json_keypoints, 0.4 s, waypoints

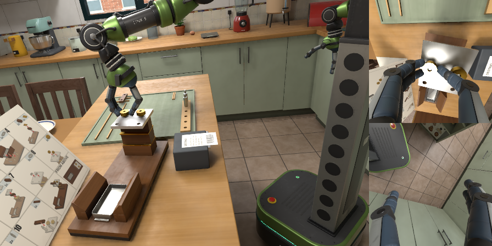R 151 -223 954, 42 -2 -91, 91 -4 42, 126, tips 0 -75 146, 12 74 147, -12 74 147. L 282 806 1048, 11 11 -99, -71 -69 -15, 24, tips 0 22 146, 12 -19 147, -12 -19 147. Base. Camera -450 1103 1386, 72 -52 -47, -63 -77 -11
{"right": {"points": [100.7, -219.9, 1063.1, 84.8, -219.3, 923.5, 217.2, -225.8, 984.9], "thumb": [0.0, -74.9, 145.6], "index": [11.5, 73.7, 146.7], "middle": [-11.5, 73.7, 146.7]}, "left": {"points": [269.5, 792.9, 1166.5, 266.9, 790.5, 1044.6, 297.9, 820.7, 1051.2], "thumb": [0.0, 21.7, 145.7], "index": [11.5, -19.2, 147.1], "middle": [-11.5, -19.3, 147.0]}, "base": [0.0, 0.0, 0.000]}

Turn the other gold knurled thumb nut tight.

{"right": {"points": [100.8, -219.6, 1063.2, 84.9, -219.2, 923.6, 217.3, -225.6, 984.9], "index": [11.5, 73.6, 146.8], "middle": [-11.5, 73.6, 146.8]}, "left": {"points": [266.6, 799.4, 1165.4, 271.6, 801.6, 1044.9, 293.1, 811.2, 1048.4], "thumb": [0.0, -4.3, 133.6], "index": [11.5, -1.0, 138.8], "middle": [-11.5, -1.1, 138.7]}, "base": [0.1, 0.2, 0.000]}
